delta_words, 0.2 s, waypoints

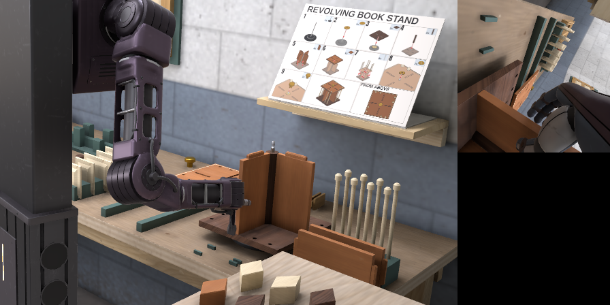R 64 566 1576, 62 34 71, -77 9 63, 31, tips 13 18 104, 18 61 106, 3 61 106, -11 61 102, -23 63 92. Base. Camera 696, 2 27 96, 100 -6 0

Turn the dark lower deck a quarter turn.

R left 25 up 5 near 29 tipnear 6 tipleft 4 open 10t500495500i500504500m500504500r500505500l500504500 B500500500
